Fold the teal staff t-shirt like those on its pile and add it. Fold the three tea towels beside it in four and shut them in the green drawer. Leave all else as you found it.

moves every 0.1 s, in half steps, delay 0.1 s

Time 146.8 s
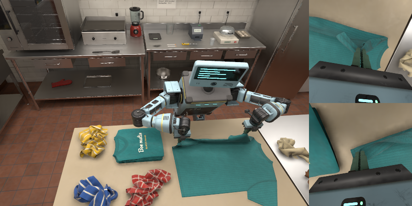C542 R550776457498598519599500511003e479731470 L665755460498598520599500511004e728718494

R504512476517500502500 L504524446517500502500e472496468
R504512476517500502500 L506526448516500501500e468496464
R502514477520500502500 L507530449516500501500e467504463
R502516477518500504500 L504534452517500502500e462502461
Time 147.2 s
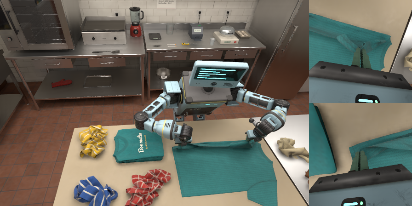C542 R551778451497595532599500511003e483733466 L667760448496595532599500511004e722716487

R502520480518500504500 L505540455520500502500e459504461
R502518480517500502500e524502484 L505538457517500502500e457506464
R501522482518500501500e525494482 L505546460518500501500e455508463
R502522483520500502500e524498484 L505548463518500501500e454512462
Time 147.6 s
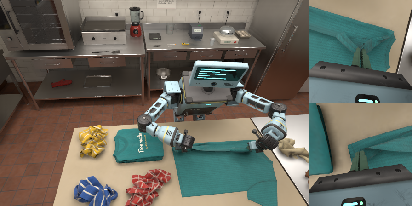C542 R551783447495589546599500511003e488735462 L668769438495588546599500511004e713718479

R502524486518500504500e528502482 L503550467517500502500
R503524489518498504500e526500484 L504550473517500502500
R501518490514500502500e525502485 L502542480516500501500
R500514494510500501500e517506491 L501530487511500500500
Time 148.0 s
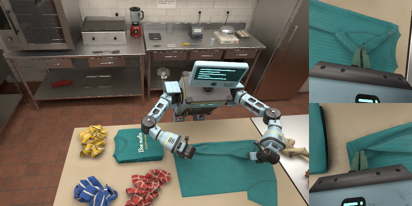C542 R551788443493581558599500511003e494735458 L669780431493581558599500511004e702723471

R500508497 L500516494
hold
R500500500500500500500
hold
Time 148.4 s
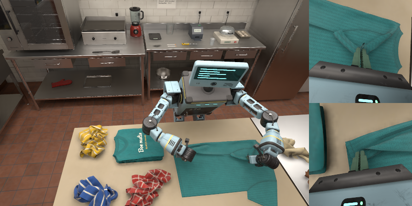C542 R551789443493579561599500511003e496736457 L669783430493579561599500511004e698727468

R500500500
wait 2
R499500501 L500502500
R499502504 L500506500
R499504507 L499512501
R497506509501500501500 L499516501
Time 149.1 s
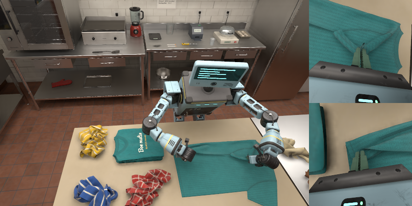C542 R551789443493579561599500511003e496736457 L669784430493579561599500511004e698727468

R497506511 L501520501
R497506511 L500520500
R497506509 L500516500
R497504509500500500520 L499512501501502501518
